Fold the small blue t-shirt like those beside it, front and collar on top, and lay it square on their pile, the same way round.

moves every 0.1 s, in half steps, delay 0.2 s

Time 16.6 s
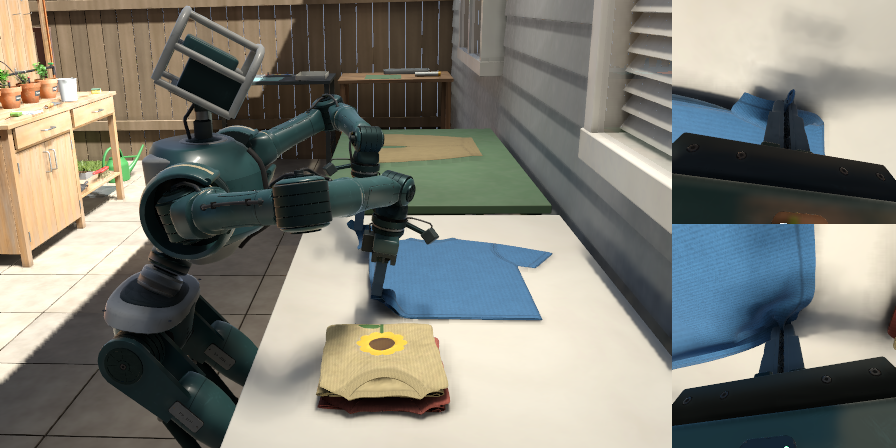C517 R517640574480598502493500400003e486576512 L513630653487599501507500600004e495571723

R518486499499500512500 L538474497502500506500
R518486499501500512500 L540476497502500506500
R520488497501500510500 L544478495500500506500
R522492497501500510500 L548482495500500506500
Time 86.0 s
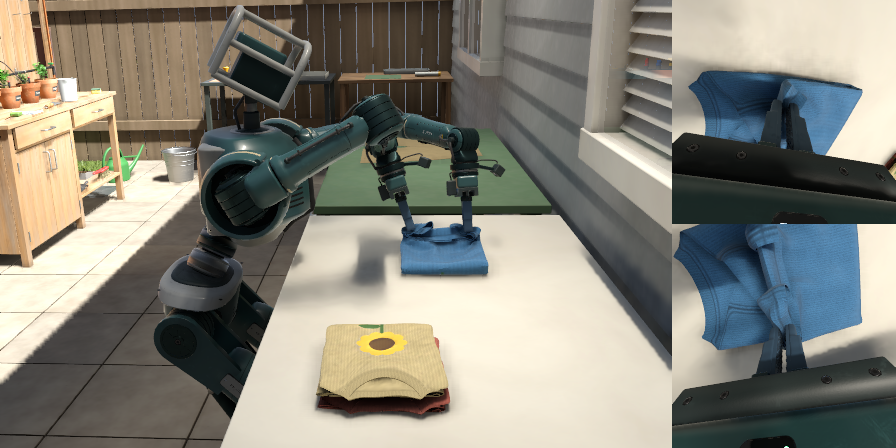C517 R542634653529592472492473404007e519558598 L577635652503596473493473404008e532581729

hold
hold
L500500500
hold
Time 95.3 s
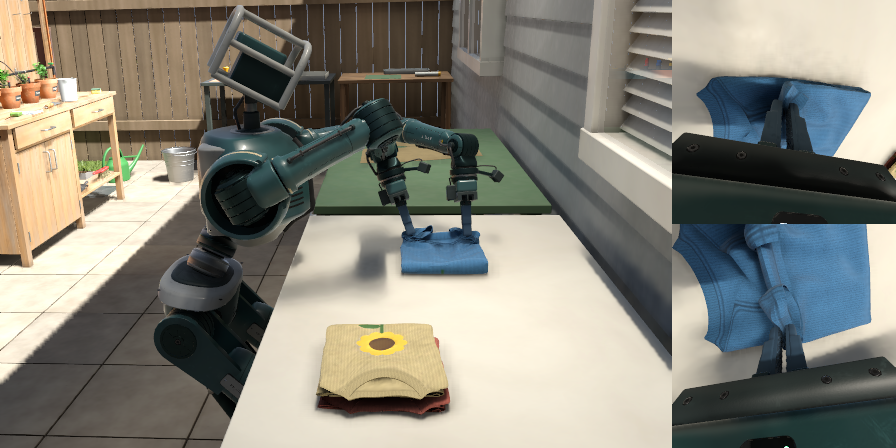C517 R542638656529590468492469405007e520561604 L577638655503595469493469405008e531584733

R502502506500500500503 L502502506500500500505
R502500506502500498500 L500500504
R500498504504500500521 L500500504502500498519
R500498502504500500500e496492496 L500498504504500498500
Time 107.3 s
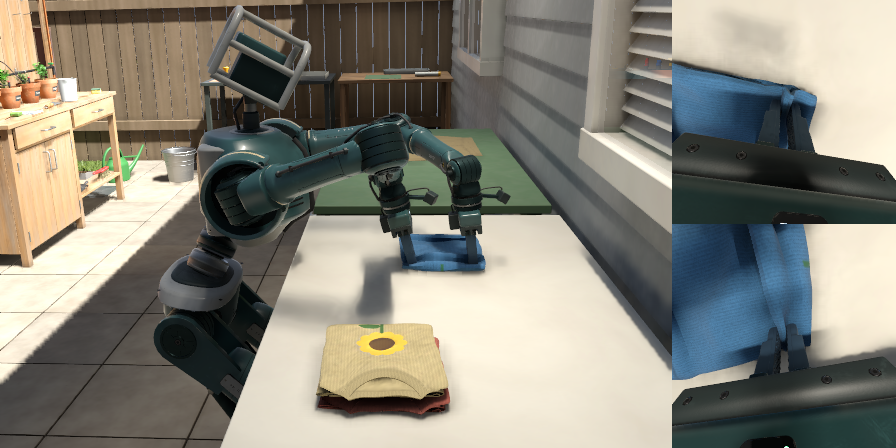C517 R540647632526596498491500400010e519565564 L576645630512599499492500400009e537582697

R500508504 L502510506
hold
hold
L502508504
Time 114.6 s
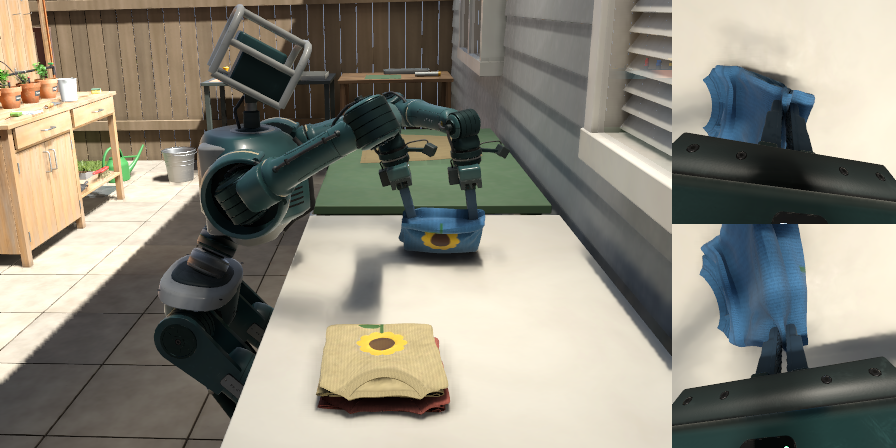C517 R541619639527596498493500400008e515551567 L577619636514599500493501400007e534566702

R500448500e496454498 L500448500e498454500
R498452500e498458498 L500452500e498456500
R500458500e498460498 L502456500e500458500
R500464500e500462498 L500462500e500462502
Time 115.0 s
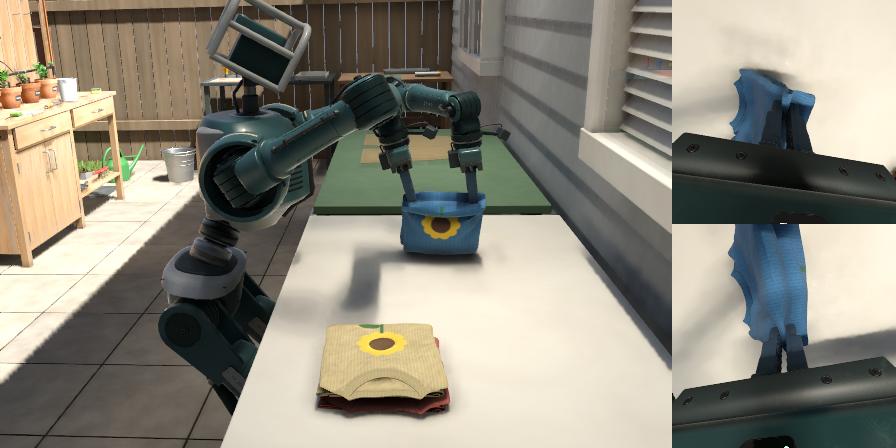C517 R541608639527596498492500400008e514541567 L576608636514599500493501400007e534556702

R500462500e500462498 L500464500e500462502
R498460500e500460498 L500462500e500460502
R500462500e500458498 L500460500e500460502
R500460500e500458500 L500458500e500458502
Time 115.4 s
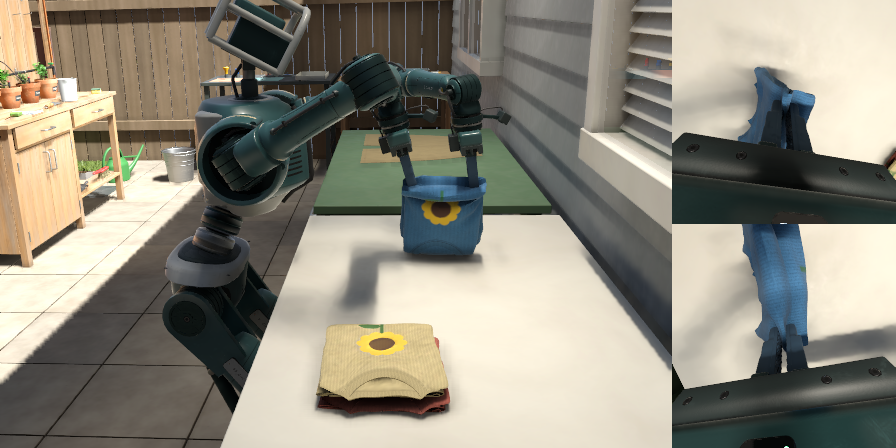C517 R541600639527596498493500400008e514532567 L577599636514599500493501400007e534547702

R500458500e500458500 L500460500e500458500
R500458500e500458498 L500458500e500458500
R500458500e500458498 L500458500e500458500
R500462500e500458500 L500462500e500458502
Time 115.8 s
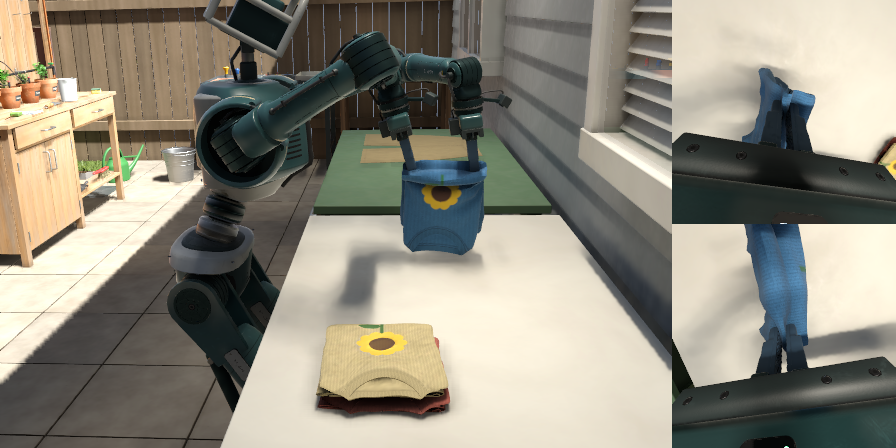C517 R541590639527596498493500400008e514523567 L577590636514599500493501400007e534538702

R500472500e502464500 L500472500e502464502
R500486500e502480500 L500486500e502480502
hold
hold
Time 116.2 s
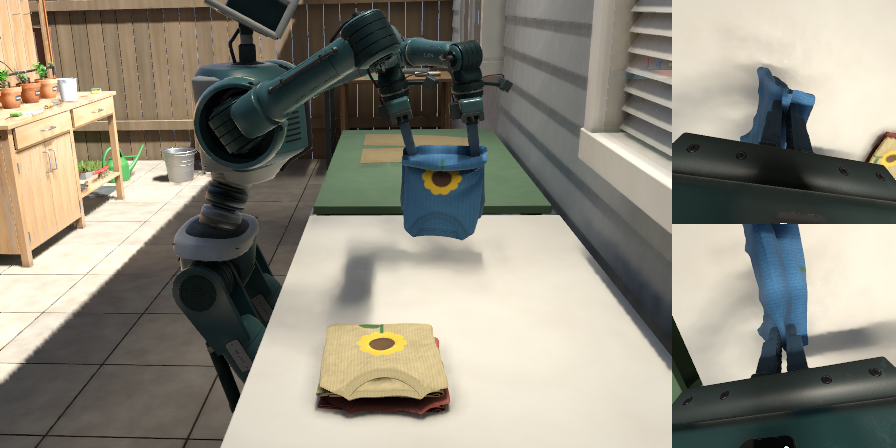C517 R541583639527596498492500400008e515516567 L577583636514599500493501400007e534531702

hold
hold
hold
hold
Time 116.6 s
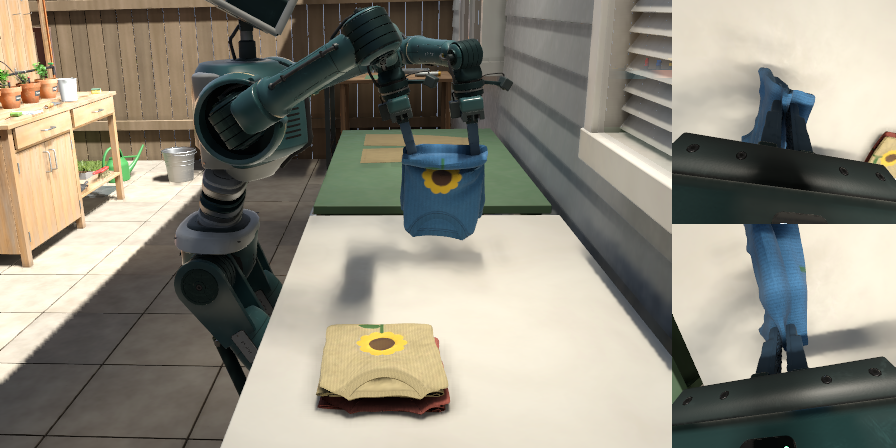C517 R541583639527596498493500400008e515516567 L577583636514599500493501400007e534531702

hold
B500499500
B499497500
B499495500
B498493500
B498490500
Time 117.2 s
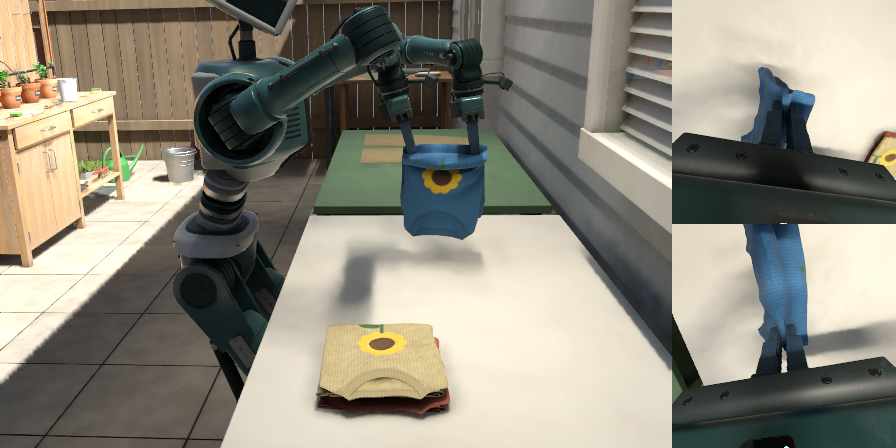C517 R540583638527596498492500400008e514516566 L576583635514599500493501400007e534531701

B497488500
B496485499
B496483499
B495481500
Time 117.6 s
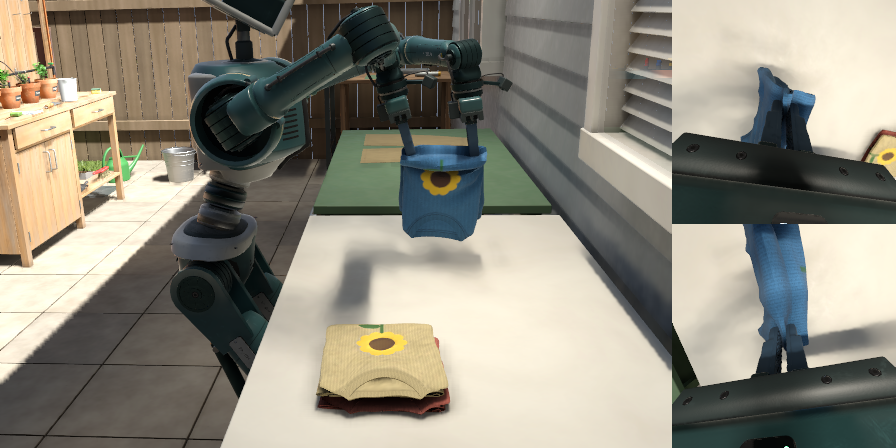C517 R539583633527596498492500400008e513516561 L575583631514599500493501400007e532531696

B495479500
B494477500
B494475500
B493473499
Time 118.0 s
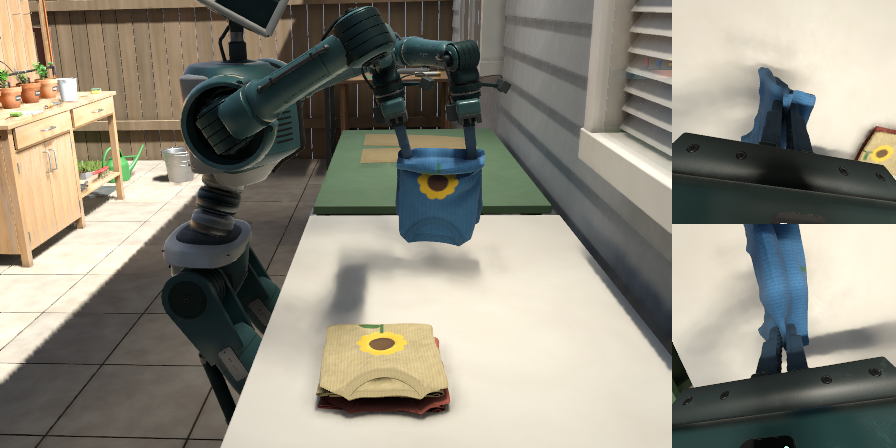C517 R536583626527596497492500400008e511516554 L572583623514599500493501400007e530531690

B493471499
B493469500
B492467500
B491467499
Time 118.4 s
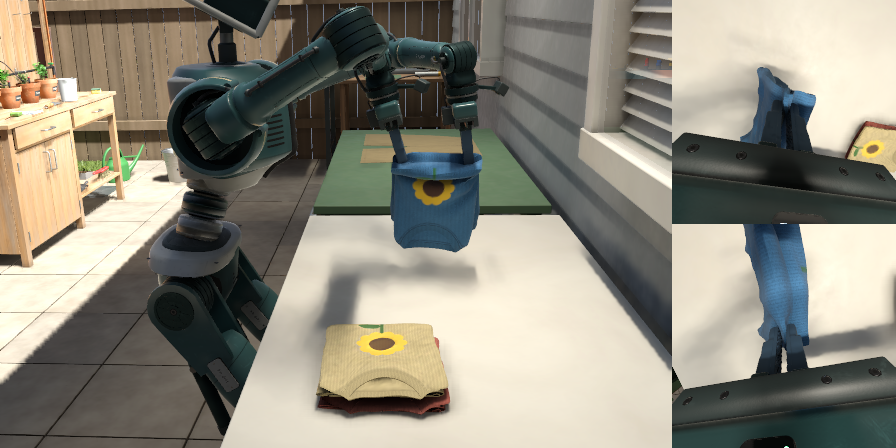C517 R533583614527596497492500400008e506516543 L568583611514599500492501400007e526531678

B491466499
B491464499
R500500500 B491463500
B491463500
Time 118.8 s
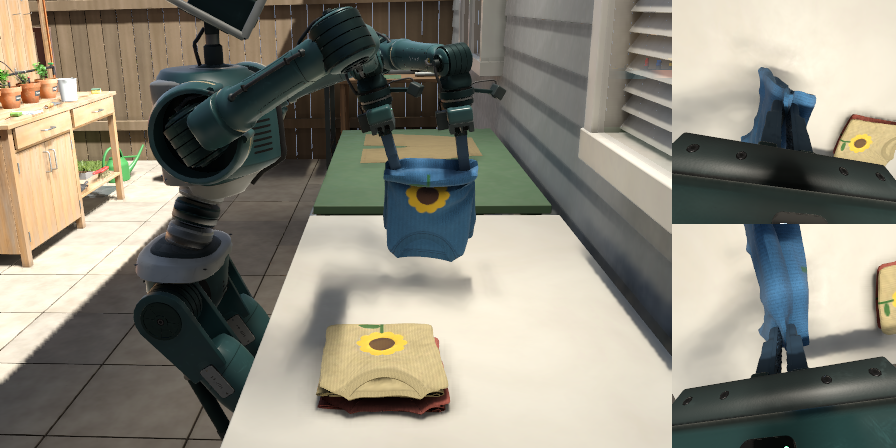C517 R527583597527596497492500400008e500516524 L563583595514599500492501400007e520531659

B491462499
B491461499
B490461499
B490461499
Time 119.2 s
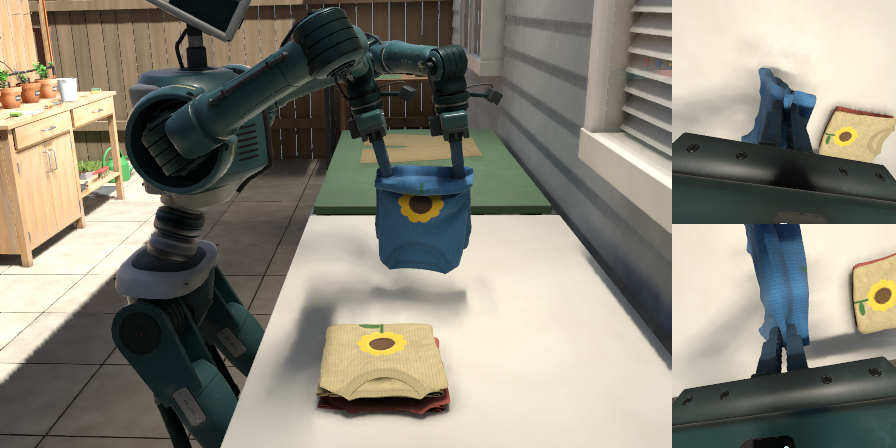C517 R521583581527596497492500400008e494516507 L557583578514599500492501400007e514531642

B490461499
B491462500
B491462500
B490461499
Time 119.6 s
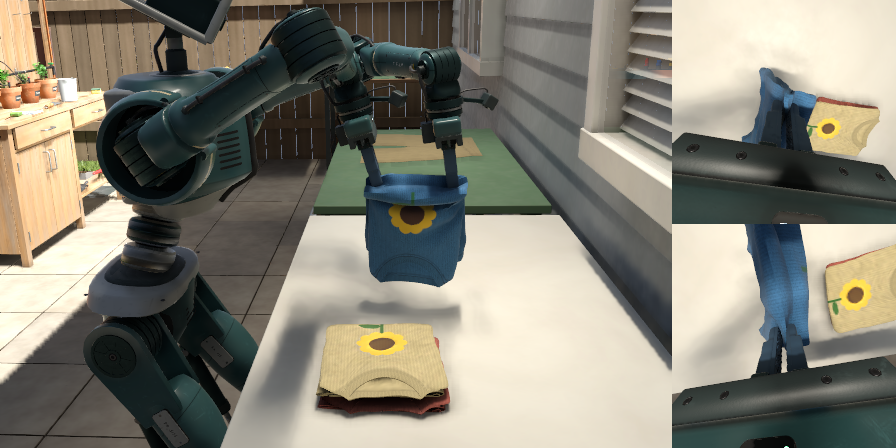C517 R516583565527596497492500400008e490516494 L552583562514599500492501400007e510531629

B490462499
B491464500
B492465500
B492465499
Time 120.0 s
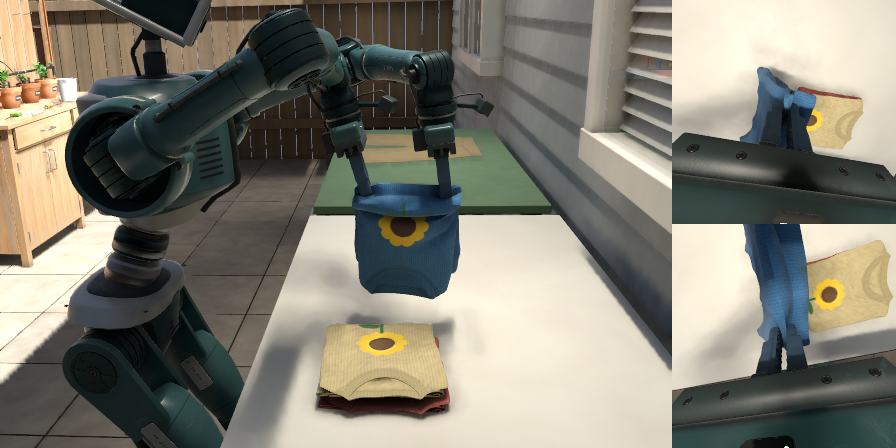C517 R510583548527596497491500400008e484516477 L546583545514599500492501400007e504531612

B491465499
B491467499
B492469500
B493471500
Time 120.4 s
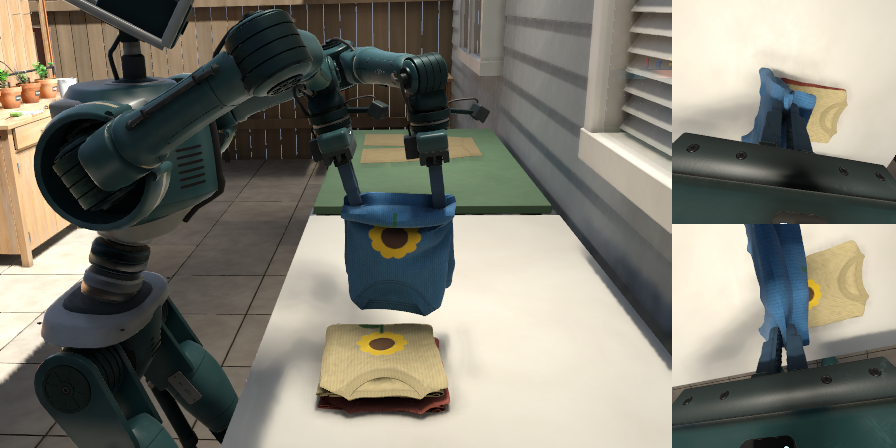C517 R505583531527596497491500400008e477516458 L540583528514599500491501400007e498531593

B494473499
B494474499
B494476500
B494478500
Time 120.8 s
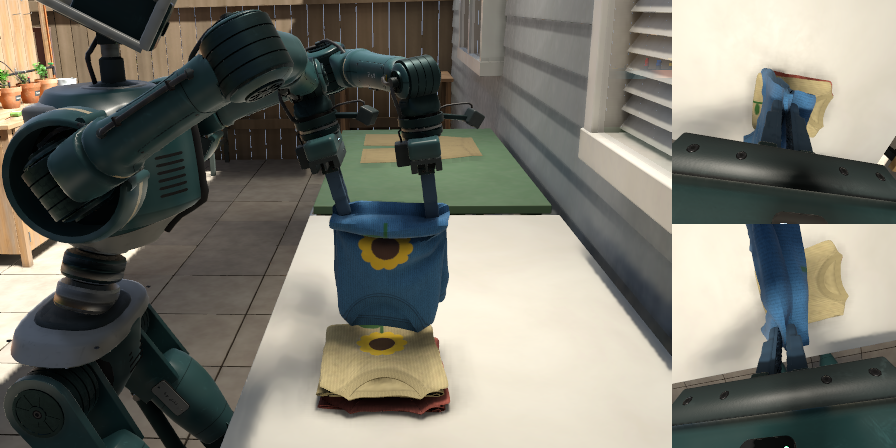C517 R501583520527596497491500400008e474516449 L537583517514599500491501400007e495531584

B495481500
B496483500
B496485499
B497487499
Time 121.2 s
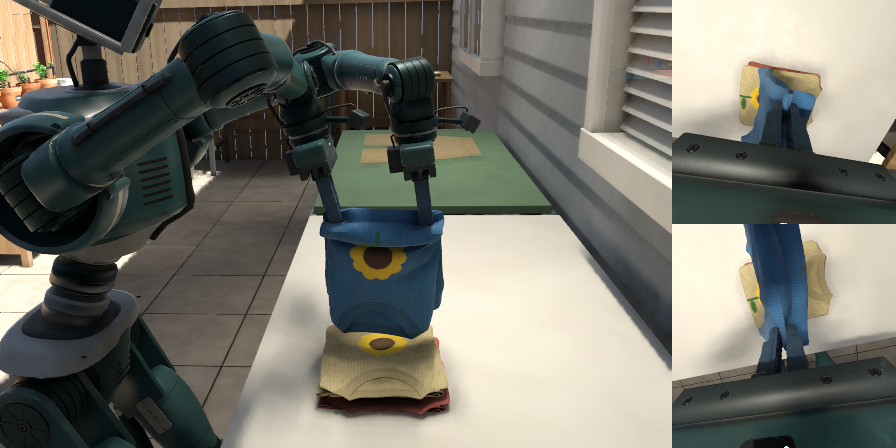C517 R497583510527596497491500400008e470516438 L533583506514599500491501400007e491531572

B498490500
B498492500
B498494500
hold
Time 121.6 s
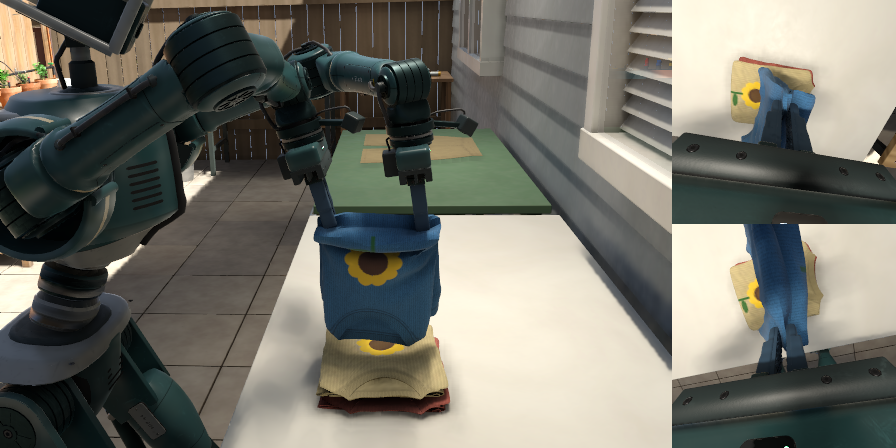C517 R495583504527596497491500400008e468516433 L531583501514599500491501400007e489531568

hold
hold
hold
hold
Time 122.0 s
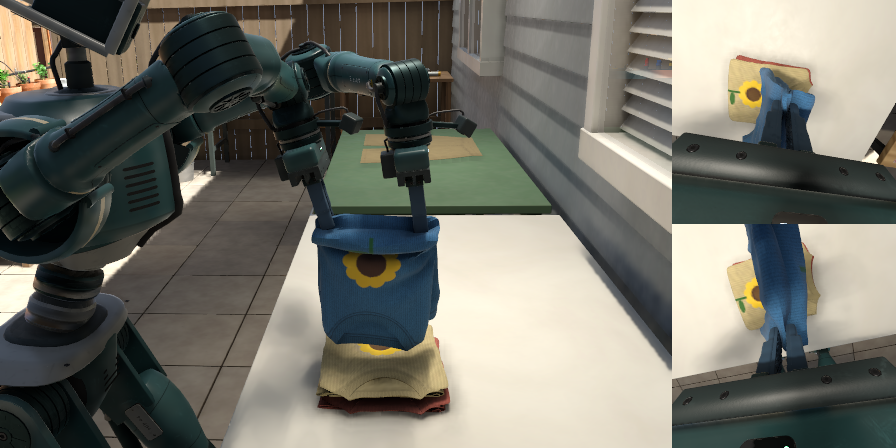C517 R495583503527596497491500400008e468516432 L531583500514599500491501400007e489531567

hold
hold
hold
hold
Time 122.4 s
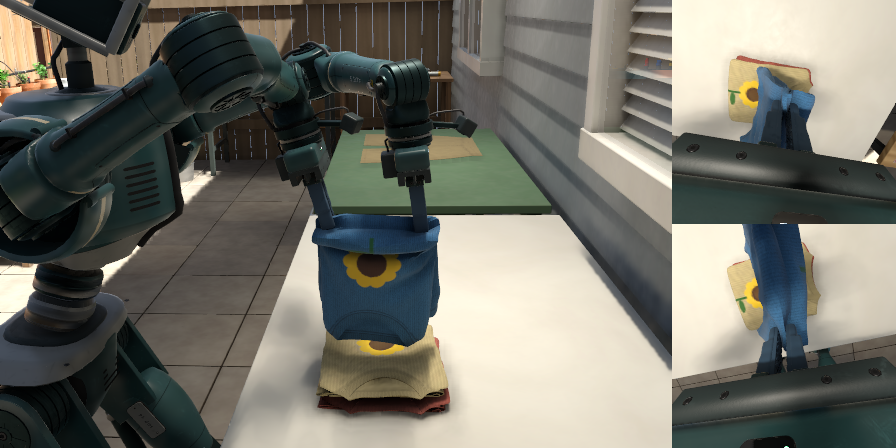C517 R495583503527596497491500400008e468516432 L531583500514599500491501400007e489531567

hold
hold
hold
hold
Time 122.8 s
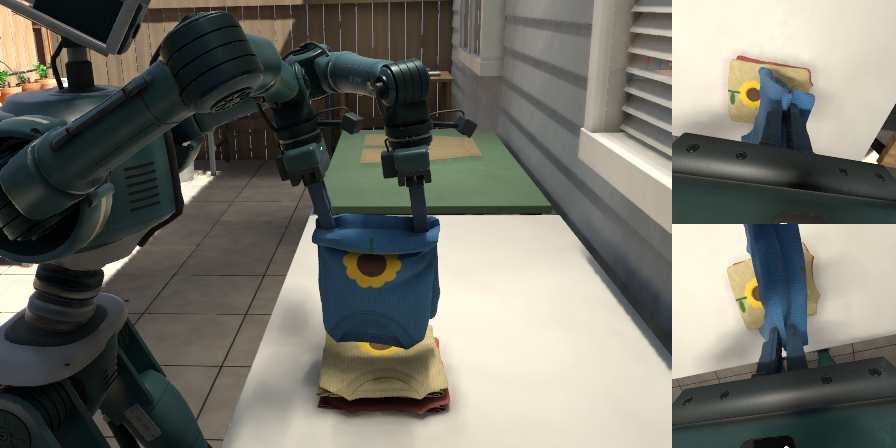C517 R495583503527596497491500400008e468516432 L531583500514599500491501400007e489531567

R500500470494498500500 L500500470494500500500
R500500440488498499500 L500500442486498499500
R501500432488500499500 L501500432484498501500
R500500440488500501500 L500500440486500501500
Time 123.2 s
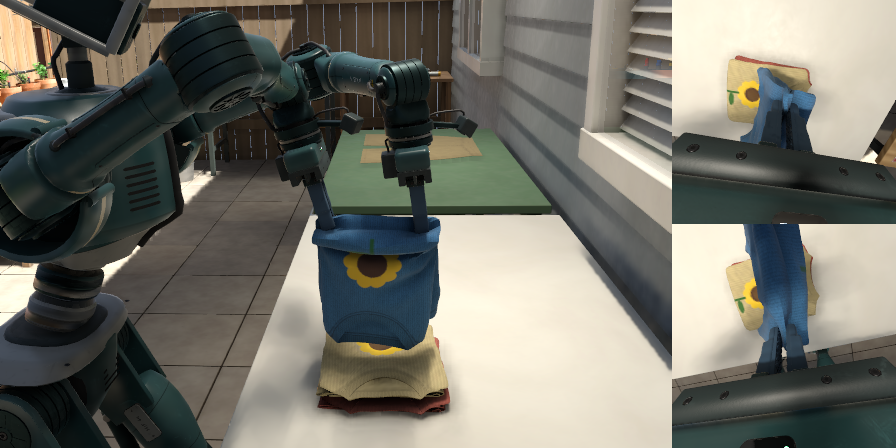C517 R495583499527596494492496400008e466516428 L531583496514599496491498400007e489532563

R500500446486500501500 L502500446486500499500
R499500450488500501500 L501500452488500499500
R501502454488500501500e485494481 L501500456488500499500
R501502458488500501500 L501500460488500499500
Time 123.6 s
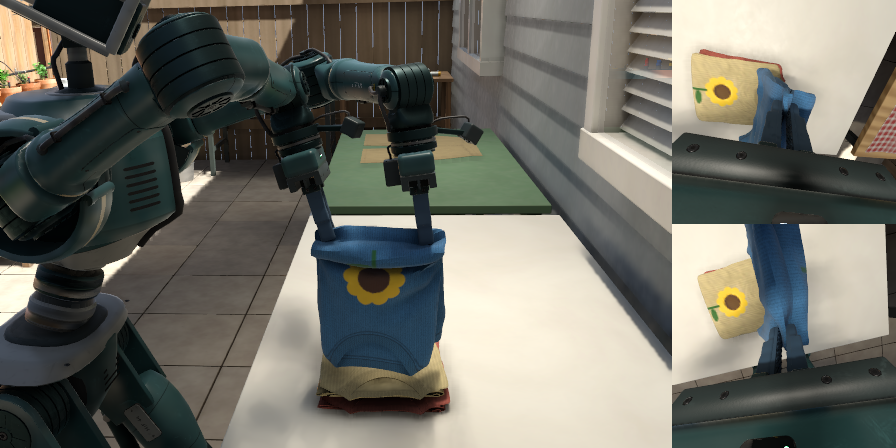C517 R495583486527595486492487401008e463516421 L531583483513598486492487401007e489534556

R500500466490500501500 L500500466490500499500
R500500470492500501500 L500500470492500499500
R500500474492500499500 L502500474492500499500
R501502480492500499500 L501502478492500499500
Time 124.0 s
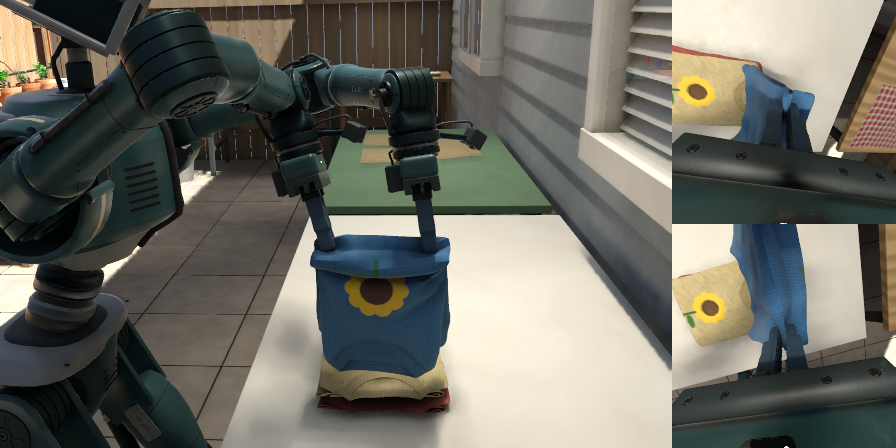C517 R495583478526594479492480402008e461515419 L531583475514597479492480402007e489536553

R501502484 L499502484494500500500
R501502486496500502500 L501500488496500500500
R501502490 L501500492
R500502496498500500500 L500502496498500500500
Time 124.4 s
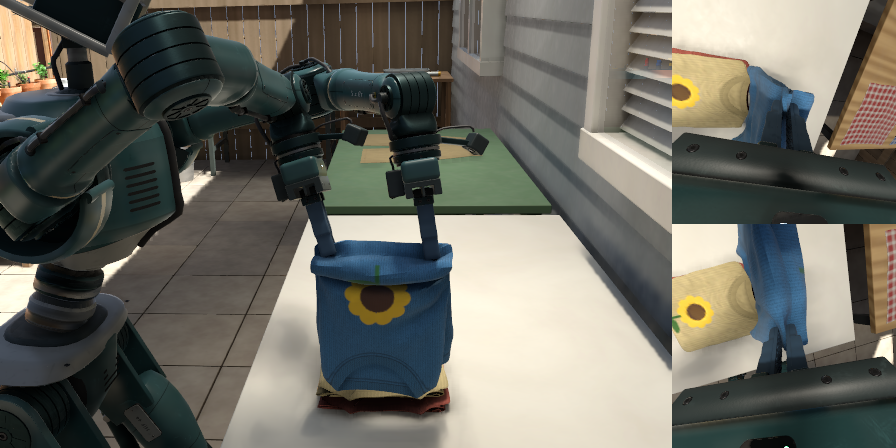C517 R495584473526593474492476403008e460515417 L531583470514596474492475403007e489537550

R500506504 L500506502
R499510510 L499512510
R501516516 L501516516
R501520520 L501520520
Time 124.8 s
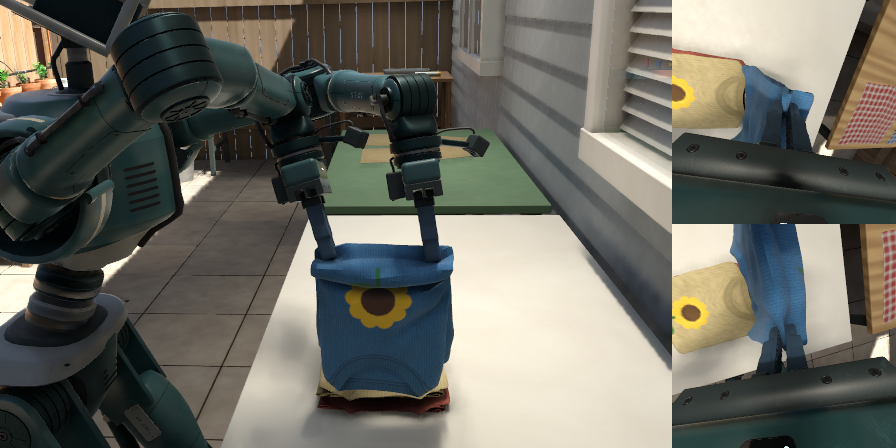C517 R495585472526593473492474404008e461516418 L531584469514595473492474404007e489538551

R501522522 L501522522
R501522522 L501522522
R500522524 L501522522
R501520522 L501520522498500502500
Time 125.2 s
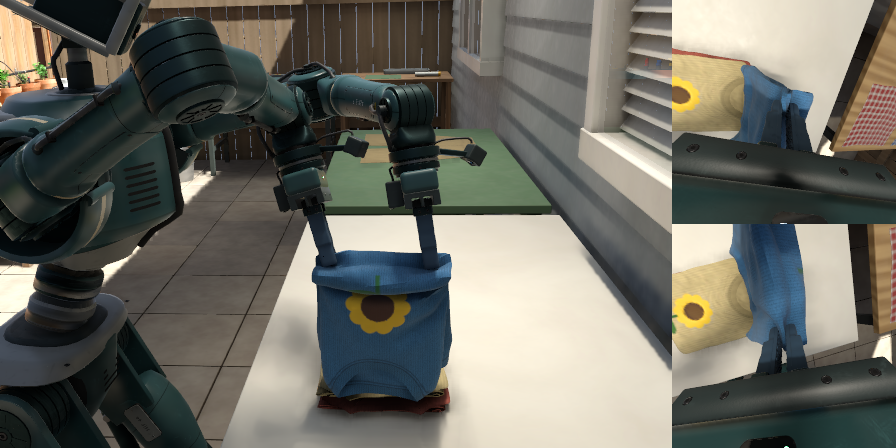C517 R495589477526593473492474404008e464517422 L531589474514595473492474404007e491540557

R503520522498500500500 L500520524
R500522524496500500500 L500520524498500500500
R500522526e516502537 L502520526496500500500
R500520526496500500500 L500520526496500502500
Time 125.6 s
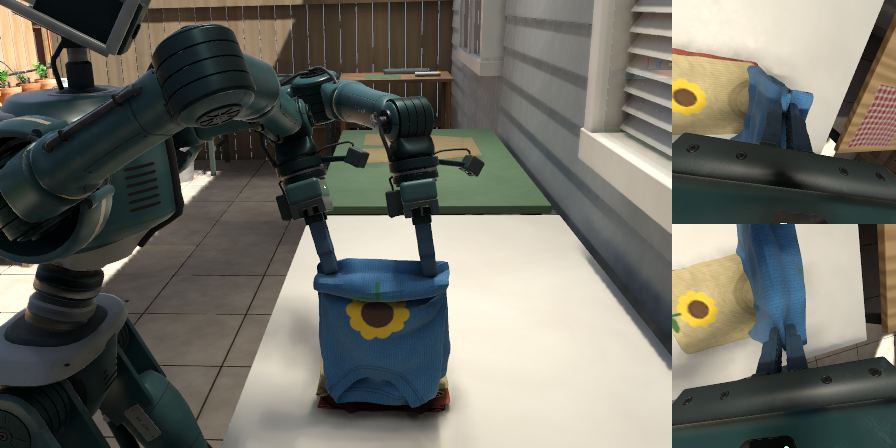C517 R496594482526593472492473404008e468519428 L531594479513595473492474404007e492542563

R500520526 L500522524496500502500
R502520524496500502500 L500522524494500500500
R500522524496500502500 L500522524494500500500
R500522526494500500500 L500522526496500500500
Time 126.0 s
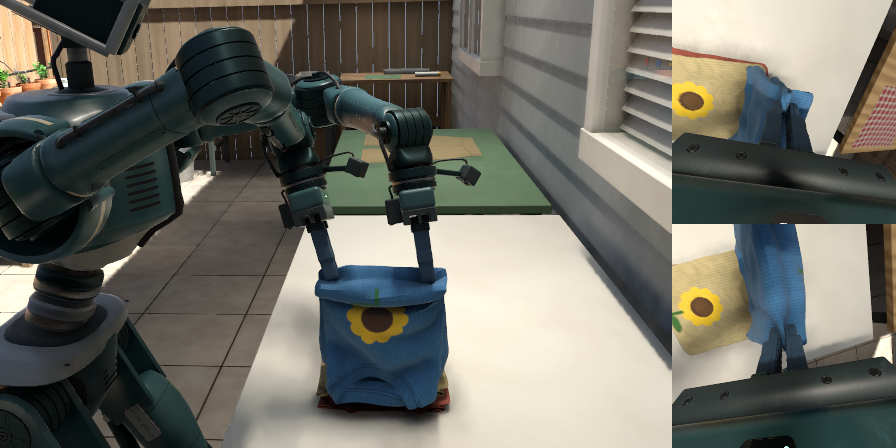C517 R496599488525592470492471405008e472521436 L532599485513594470492471405007e492545570

R500524526494500500500 L500524526494500500500
R500524524494500500500 L502524524494500502500
R500524524494500500500 L502524524494500502500
R500526524494500502500 L500526524492500501500
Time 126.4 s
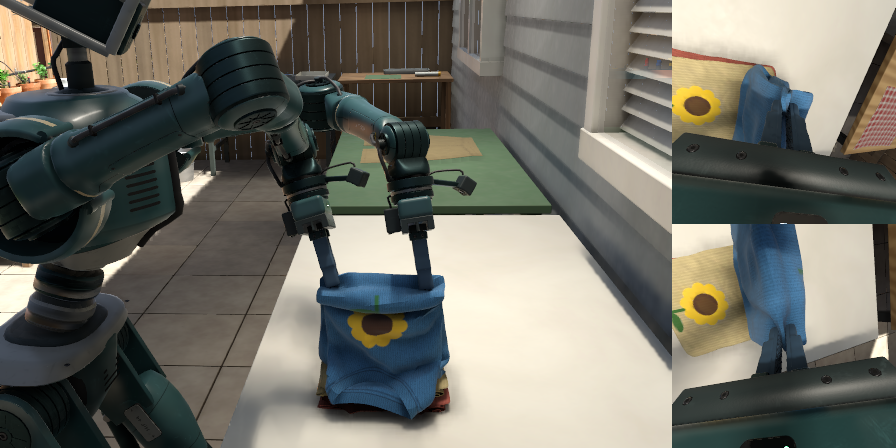C517 R496604493525591466492467406008e475524445 L532604490513593466492467406007e492548577

R502524524492500501500 L500524524492500499500
R500524524492500499500 L500524524492500499500
R501524522494500500500 L501524522494500502500
R501522520496500500500 L501522520494500502500
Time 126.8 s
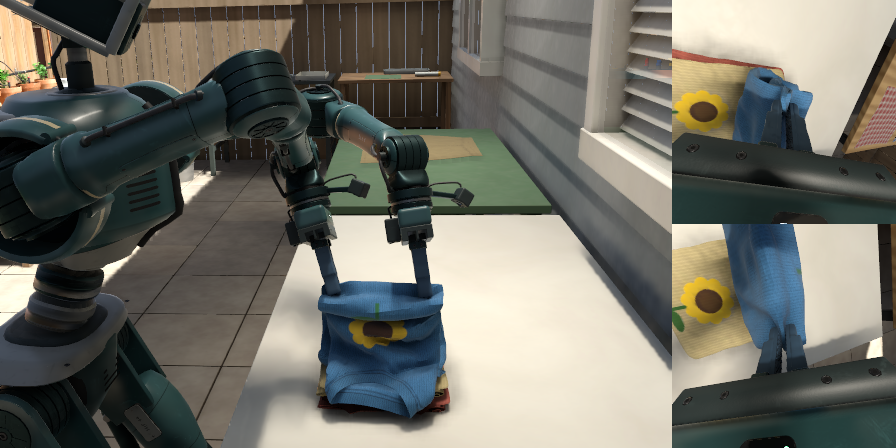C517 R496610499524589461492461408008e477528454 L532609496513591461493462408007e491552585

R501522520496500502500 L501522520494500500500
R501522520494500502500 L501520520494500500500
R501522520 L501520520
R501522520496500500500 L501520518496500500500
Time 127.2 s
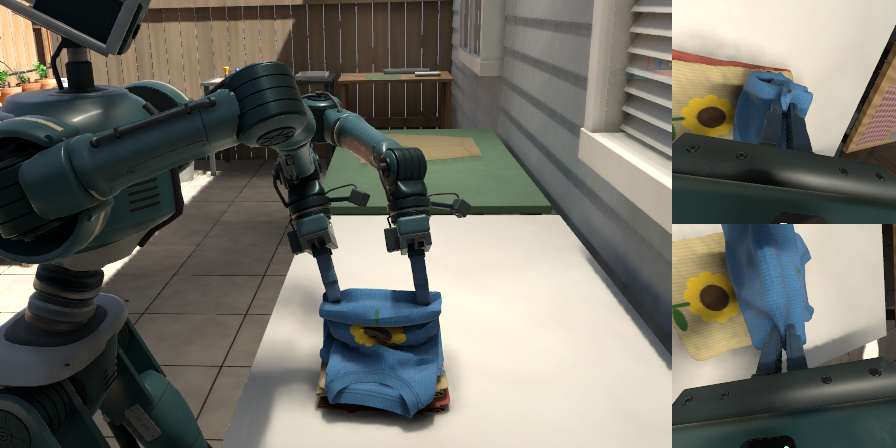C517 R497615503524587457492458410007e478532462 L532614500512589457493458410007e490556590

R501520518496500500500 L501522518494500500500
R501520518496498500500 L501522518
R501518516496498500500 L501518516496500502500
R501518514496500500500e503526518 L501518514
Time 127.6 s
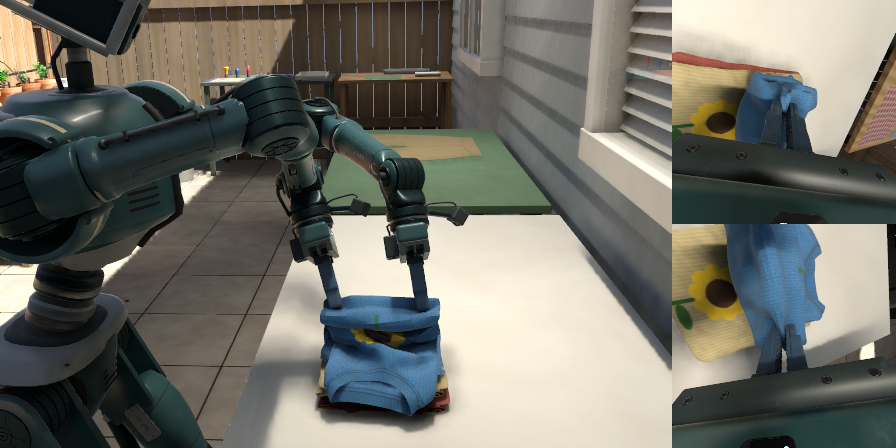C517 R497619508524586455492455411007e479536468 L532619505512588454493455411007e488559594

Re501516512 L501510508498500500500
R500504502
L500500500
hold
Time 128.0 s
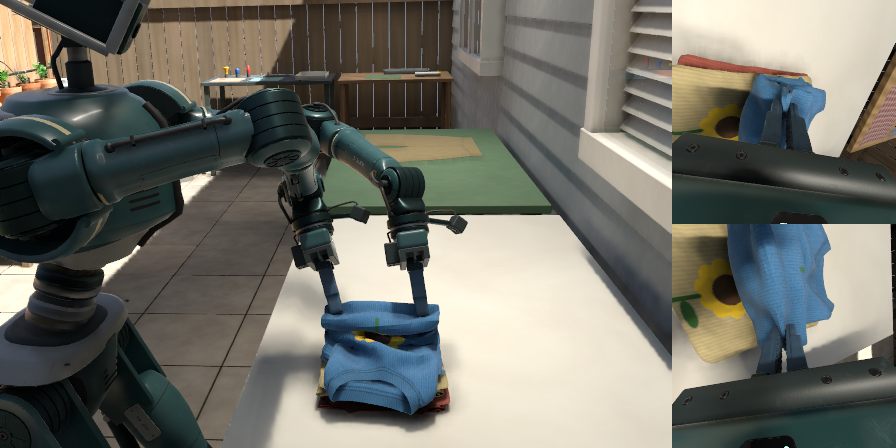C517 R497622510524585453493453412007e479539470 L533622507512587453493453412007e488561596

L500500500
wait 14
R499482490 L499482490
R499466480500500502500 L499466480498498498500e507478486
R500458474 L500458472500498496500e507470484
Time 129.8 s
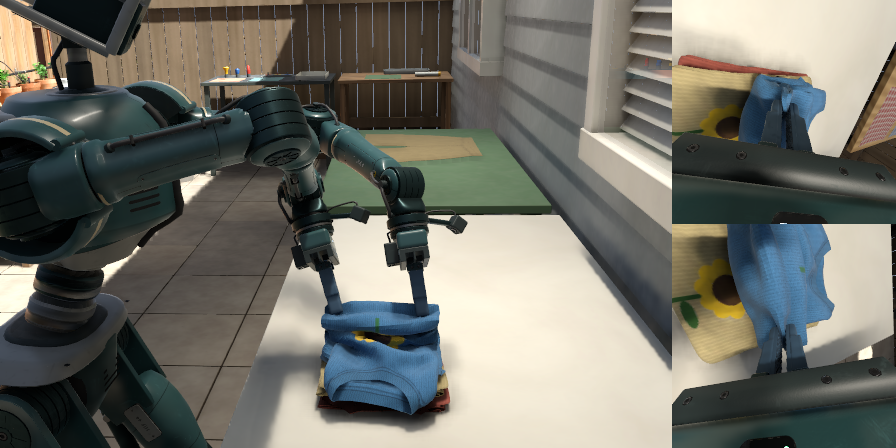C517 R497622510524585453493453412007e479538469 L533622507512587453493454412007e488560596

R498460474 L498462472
R498462474500500500500 L498462474
R500460472502500500500 L500460474500498498500
R498460472 L500462472502498498500
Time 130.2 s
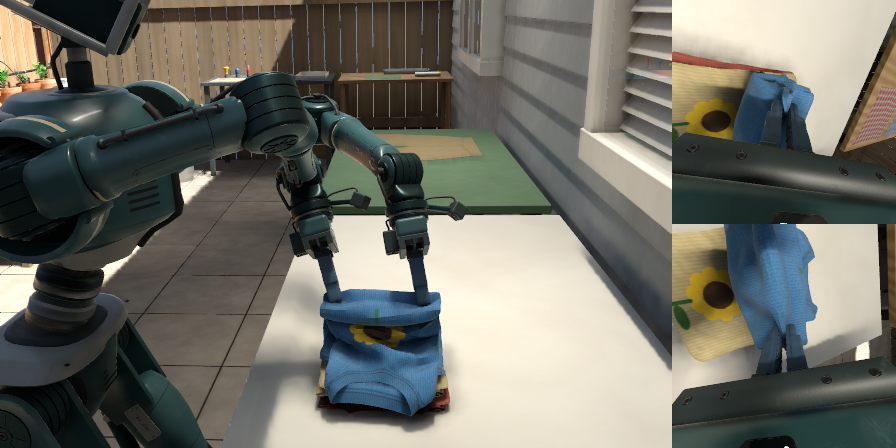C517 R496613504524585454493454412007e478531462 L532613501514587453493454412007e489555592

R498462472502502500500 L500462472502500498500
R500464472 L500464472
R500462472502500500500 L500464472502500498500
R498460470 L500460472
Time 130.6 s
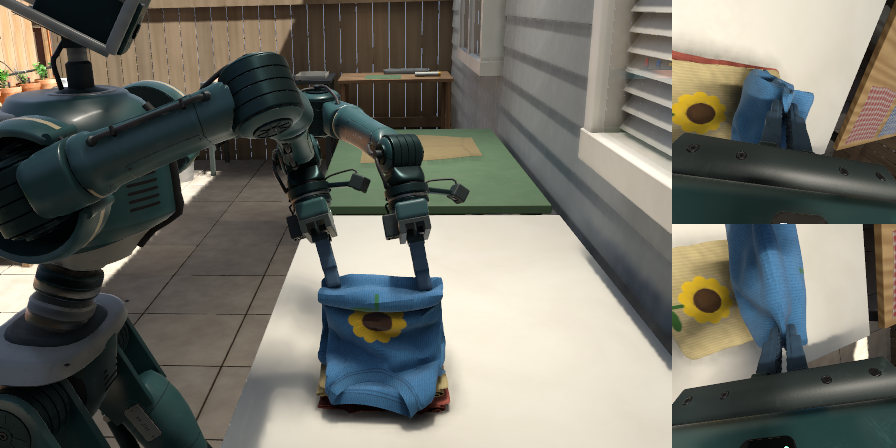C517 R496606499524586455493456411007e477527456 L532605496515588455493455411007e490551588

R498458470502500500500 L498458470502500500500
R498458472504500500500 L498458470504500500500
R498456470504500500500 L500456470506500498500
R498458468 L498456468
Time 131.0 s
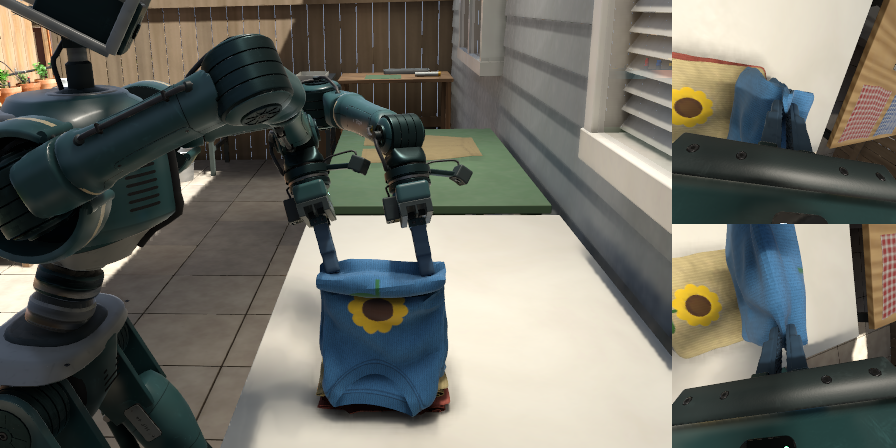C517 R496596492524587457493458410007e473520444 L532596489515589457493457410007e492545579

R498460468504500498500 L498458468504500500500
R498464468 L500464468504500500500
R498470464502502500500 L498470464
R498478464502502500500 L498480464502500500500
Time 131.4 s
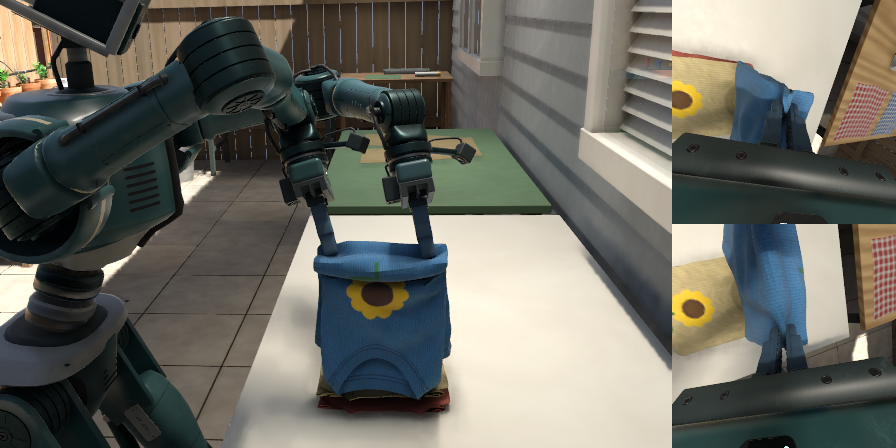C517 R496586485525588460493461408007e469516434 L532586482516590460493461408007e491540570

R499486462 L499486462
R497494458 L497494458
R497500454498500502500 L497500454496500498500
R497502450494500502500 L497502450494500500500
